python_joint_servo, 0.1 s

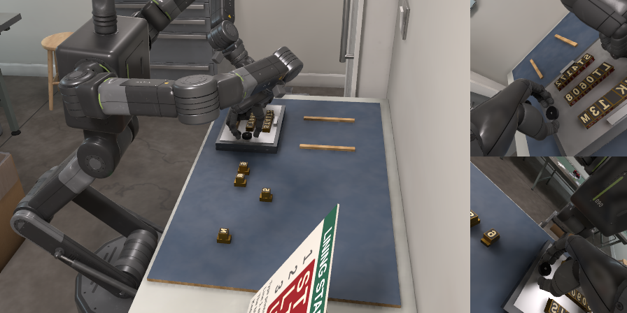R joints 104 19 -98 78 129 -108 -125, 427 -88 935, 0 1 -100, -99 -12 0, 33, tips 15 23 124, 24 71 125, 6 70 125, -10 40 66, -22 39 59. L joints 135 33 -128 130 65 -56 96, 429 100 936, 0 0 -100, -99 16 0, 33, tips 15 -23 124, 23 -71 125, 6 -71 125, -10 -40 66, -21 -39 59. Torso joints 232. Base. Camera 632 -1305 1670, -16 82 -55, 99 17 -5
right.servo_j([1.809, 0.328, -1.718, 1.366, 2.244, -1.886, -2.179])
right.gripper.move(0.033)
right.move_thumb(0.015, 0.023, 0.124)
right.move_index(0.024, 0.071, 0.125)
right.move_middle(0.006, 0.070, 0.125)
right.move_ring(-0.010, 0.040, 0.066)
right.move_little(-0.022, 0.039, 0.059)
left.servo_j([2.355, 0.577, -2.239, 2.266, 1.131, -0.970, 1.671])
left.gripper.move(0.033)
left.move_thumb(0.015, -0.023, 0.124)
left.move_index(0.023, -0.071, 0.125)
left.move_middle(0.006, -0.071, 0.125)
left.move_ring(-0.010, -0.040, 0.066)
left.move_little(-0.021, -0.039, 0.059)
torso.move(0.232)
base.move(0.000, 0.000, 0.000)

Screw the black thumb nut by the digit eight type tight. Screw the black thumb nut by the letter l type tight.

right.servo_j([1.906, 0.239, -1.851, 1.391, 2.200, -1.935, -2.525])
right.gripper.move(0.026)
right.move_thumb(0.015, 0.028, 0.124)
right.move_index(0.024, 0.066, 0.125)
right.move_middle(0.006, 0.065, 0.125)
right.move_little(-0.022, 0.040, 0.059)
left.servo_j([2.326, 0.439, -2.176, 2.226, 1.246, -1.231, 2.049])
left.gripper.move(0.026)
left.move_thumb(0.015, -0.028, 0.124)
left.move_index(0.023, -0.066, 0.125)
left.move_middle(0.006, -0.067, 0.125)
left.move_ring(-0.010, -0.040, 0.065)
